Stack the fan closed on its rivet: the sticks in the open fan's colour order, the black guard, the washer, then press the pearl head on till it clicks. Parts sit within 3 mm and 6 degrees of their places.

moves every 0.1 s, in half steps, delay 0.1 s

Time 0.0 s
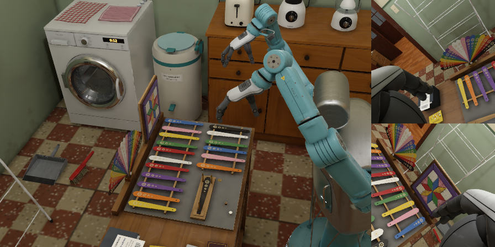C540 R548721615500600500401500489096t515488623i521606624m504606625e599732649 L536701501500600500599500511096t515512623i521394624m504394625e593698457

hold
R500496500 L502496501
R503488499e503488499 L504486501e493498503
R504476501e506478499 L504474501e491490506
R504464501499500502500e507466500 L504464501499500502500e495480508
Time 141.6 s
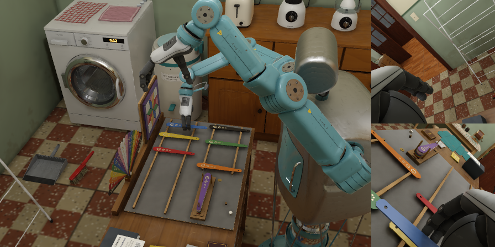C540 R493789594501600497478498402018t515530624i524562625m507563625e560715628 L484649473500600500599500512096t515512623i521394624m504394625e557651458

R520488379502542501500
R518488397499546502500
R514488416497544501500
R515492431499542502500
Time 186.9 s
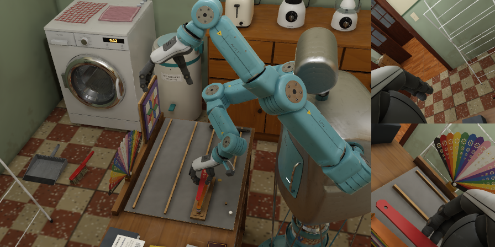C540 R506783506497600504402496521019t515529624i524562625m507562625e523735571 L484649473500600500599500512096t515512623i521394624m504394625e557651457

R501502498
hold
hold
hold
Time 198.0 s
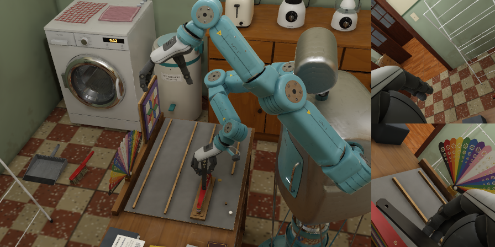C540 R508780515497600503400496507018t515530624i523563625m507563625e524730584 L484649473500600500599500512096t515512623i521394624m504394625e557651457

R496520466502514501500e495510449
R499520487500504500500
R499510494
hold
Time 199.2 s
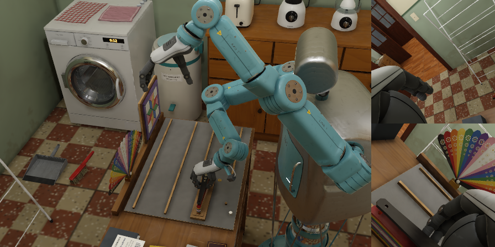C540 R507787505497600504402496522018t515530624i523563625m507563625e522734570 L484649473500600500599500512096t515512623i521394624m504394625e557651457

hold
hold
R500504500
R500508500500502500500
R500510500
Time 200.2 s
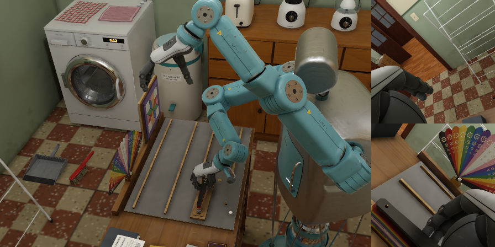C540 R507789505497600504403496522018t515530624i523563625m507563625e523736569 L484649473500600500599500512096t515512623i521394624m504394625e557651457

R499510502493498503500
R499514502493498503500
R500512500t501505499i500498499
R500508500498500499500t500502500i500499500m500499500
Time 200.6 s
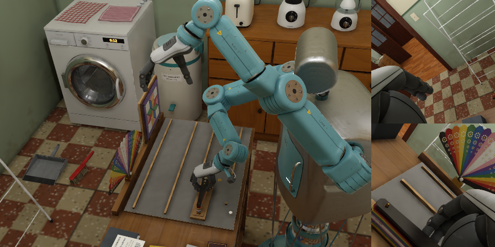C540 R507791505495600501402495522018t515530624i523562625m507563625e524737571 L484649473500600500599500512096t515512623i521394624m504394625e557651457

Rt500499500i500501500m500501500
Rt500499500i500501500m500502500
Rt500498500i500502500m500502500
Rt500498500i500503500m500503500
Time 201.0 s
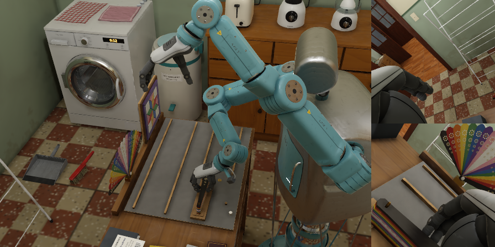C540 R507791505496600500402496522021t515528624i524564625m507564625e524737572 L484649473500600500599500512096t515512623i521394624m504394625e557651457

Rt500497500
Rt500498500i500503500m500503500
hold
hold
R500496500
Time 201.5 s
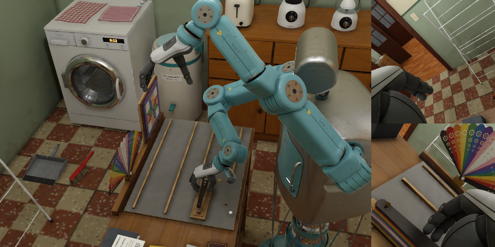C540 R507792505496600500402496522027t515526624i524568625m507568625e524737572 L484649473500600500599500512096t515512623i521394624m504394625e557651457

R500484500
R500470500
R500466500e491480499
R500468500
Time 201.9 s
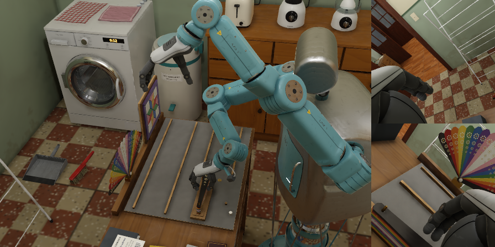C540 R507788505496600500402496522028t515526624i524568625m507568625e523736572 L484649473500600500599500512096t515512623i521394624m504394625e557651457

R500480500
hold
hold
hold
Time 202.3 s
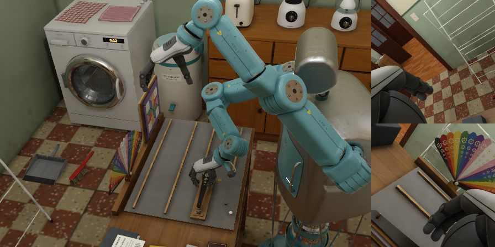C540 R507784505496600500402496522028t515526624i524568625m507569625e522733572 L484649473500600500599500512096t515512623i521394624m504394625e557651457

Rt500498501i500502501m500499500
Rt500491502i499511502m499491494
Rt500478502i496524502m498478477
Rt500469499i494531498m499478462
Rt501472497i497525496m499489462
Ri498514496m501496477
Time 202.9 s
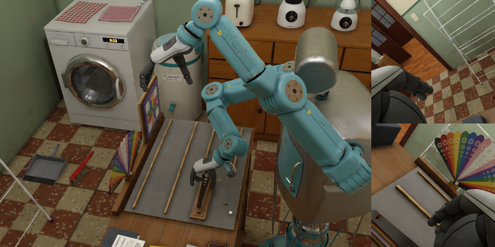C540 R507784505496600500402496522050t514505627i521592628m505547601e522733572 L484649473500600500599500512096t515512623i521394624m504394625e557651457

Ri496505498m501499489
Rm501499494
hold
hold
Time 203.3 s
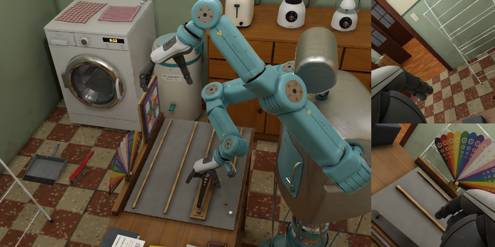C540 R507784505496600500402496522072t515488623i516606624m506543576e522733572 L484649473500600500599500512096t515512623i521394624m504394625e557651457

hold
R510502511500478500500t500508501i500490502
R518504524500454500500t500514501i500485502
R519504529501440498500t500514500i500484497
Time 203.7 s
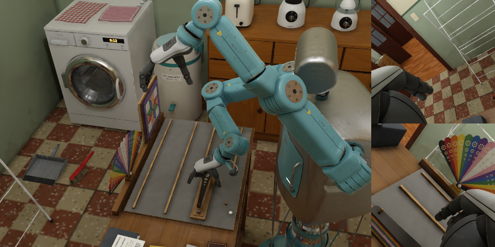C540 R508784506496600500401496511064t515493624i515599625m506543574e522733574 L484649473500600500599500512096t515512623i521394624m504394625e557651457

R518504527501436498500t500512494i500488491e514464584
R516502523501434498500t500512487i501489484e520460583
R515502522501432498500t500511484i501490486e527462580
R515504522501432498500t500509488i501490492e529462572
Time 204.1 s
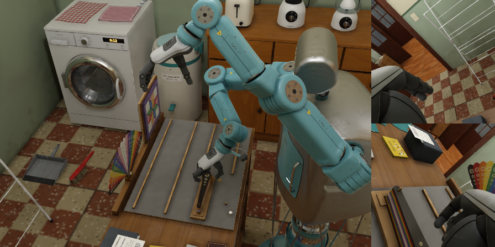C540 R512785512497600499406497465035t516511615i516580612m506543574e526726591 L484649473500600500599500512096t515512623i521394624m504394625e557651457

R515502522501434498500t501511494i501490498
R516502520501434498500t501510498i501495500
R516504520501432498500t501504499i501495500
R516504520501432498500
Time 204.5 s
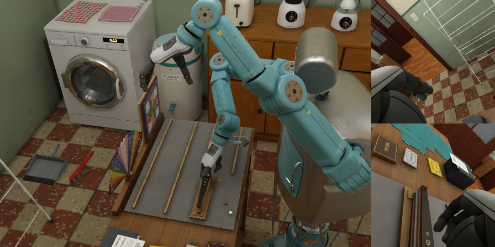C540 R515786516498600500434498425018t517523607i517570608m506543574e532719604 L484649473500600500599500512096t515512623i521394624m504394625e557651457

R516504520501432498500t500499500i500497500e503440514
R515502522501434498500t500501500
R516502523501438498500t500503500
R521508530501444498500t500501500e492448490
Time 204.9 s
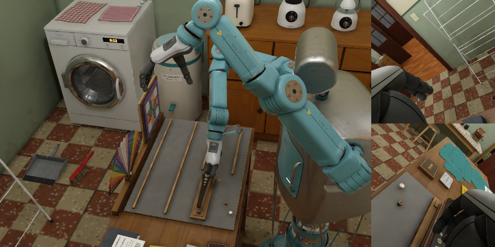C540 R519786521499600500476500403016t517524606i517567608m506543574e533707608 L484649473500600500599500512096t515512623i521394624m504394625e557651457

R525518538501448498500t500502499i500497499m500500499e508492510
R522542531501464498500t500501500i500500499m500501500e512538518
R515566517t500502500i500501500m500500501e508564510
R508566505m500500501e503562502
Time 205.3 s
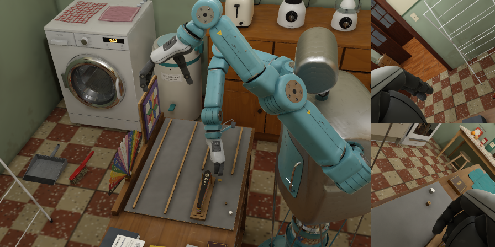C540 R523793527500600500506500400014t517526606i517566607m506544574e534704609 L484649473500600500599500512096t515512623i521394624m504394625e557651457

R502548501e504548501
R500528500e504528501
hold
R500504500
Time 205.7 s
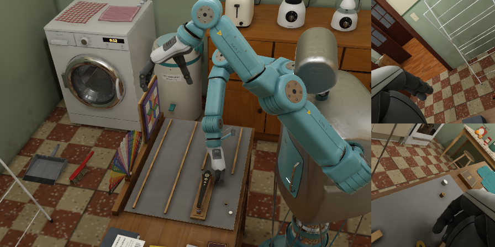C540 R523802528500600500506500400013t517527606i517567608m506543574e535714609 L484649473500600500599500512096t515512623i521394624m504394625e557651457

hold
hold
hold
R502506501
R502514501
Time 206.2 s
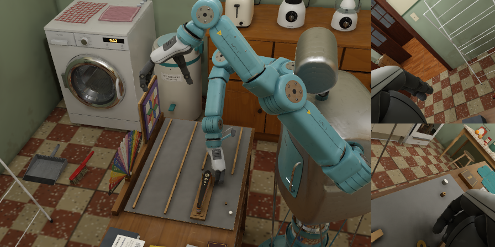C540 R523802528500600500506500400013t517527606i517567608m506543574e535715609 L484649473500600500599500512096t515512623i521394624m504394625e557651457

R502520501
R500518500
R500514500
R500510500t500502500i500497500
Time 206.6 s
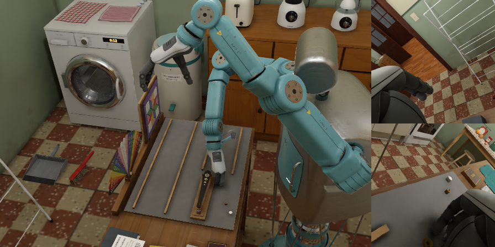C540 R524806528500600500507500400013t517527606i517567608m506543574e535717608 L484649473500600500599500512096t515512623i521394624m504394625e557651457

R500506500t501505500i501495500
hold
Ri500495500
R500500500i500495500
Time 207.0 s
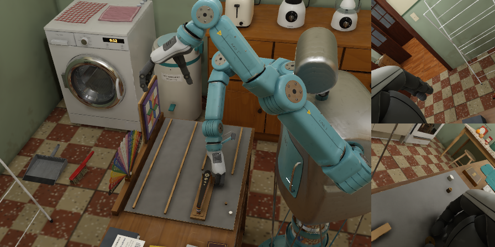C540 R524807528500600500507500400006t518532606i518562608m506543574e535717608 L484649473500600500599500512096t515512623i521394624m504394625e557651457

Rt500501500i501495500
Rt500502500i501495500
Rt500503500i501495500
Rt500500499i500499499
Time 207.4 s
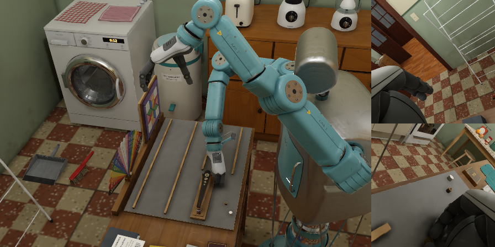C540 R524807528500600500506500400003t518533607i519557608m506543574e535717608 L484649473500600500599500512096t515512623i521394624m504394625e557651457

Rt500503498i500497498m500500497
hold
R500496500t500504498i500496498m500500497
R500490500i501496498m500500497
R500474500m500500497
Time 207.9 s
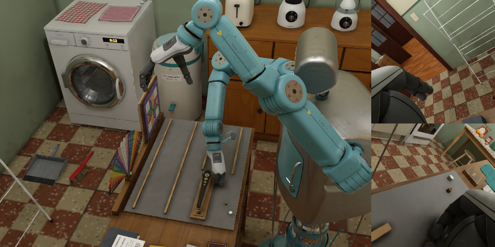C540 R524807528500600500506500400003t518533607i518557608m507544571e535717608 L484649473500600500599500512096t515512623i521394624m504394625e557651457

R500458500500502500500m500500497
R500436500500514500500
R501422498500528500500m500500497
R498422489500546500500
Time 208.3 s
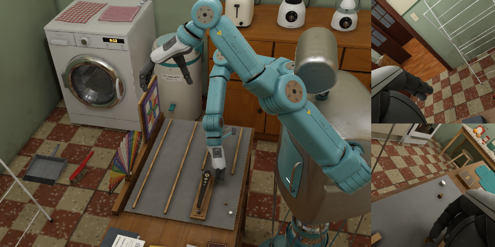C540 R524798528500600501502501400002t518533606i519558608m507544568e537713611 L484649473500600500599500512096t515512623i521394624m504394625e557651457

R490436479500560500500
R481462466500568500500m500501498
R473484454498570499500
R470496447498570499500
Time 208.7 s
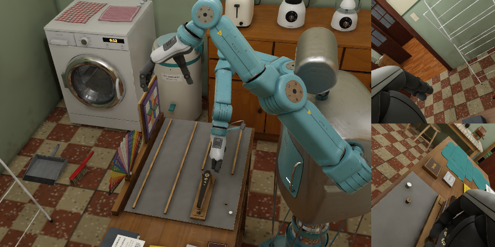C540 R522785524500600501464501407003t518533606i519558608m507544565e540714614 L484649473500600500599500512096t515512623i521394624m504394625e557651457

R471500445497572501500
R475500447499572502500
R475500450499570502500
R474500449500568500500
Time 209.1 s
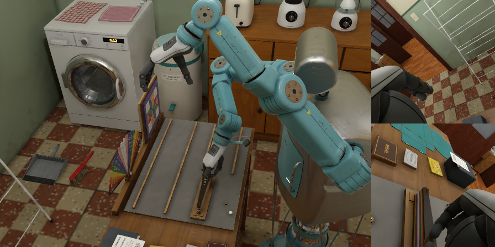C540 R516784513500600500423500436003t518533606i519558608m507545564e532725602 L484649473500600500599500512096t515512623i521394624m504394625e557651457

R472502448500568500500e463536392
R473502446502570501500e464522383
R471500442502568501500e474516380
R468500436502566501500e486518379
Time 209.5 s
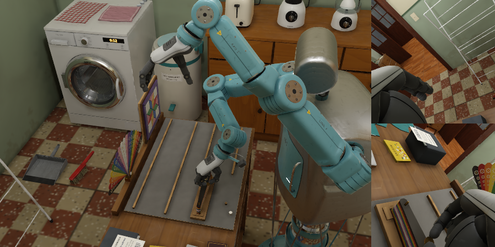C540 R510785502500600500402500481003t518533606i519558608m507545564e524732580 L484649473500600500599500512096t515512623i521394624m504394625e557651457

R466502435500560500500e496518385
R474506449500540500500
R483508467499520502500
R493508486
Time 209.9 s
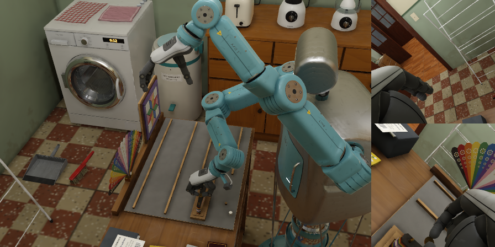C540 R503785490501600500402501522003t518533606i519558608m507545564e522735557 L484649473500600500599500512096t515512623i521394624m504394625e557651457

R497504493
hold
hold
hold
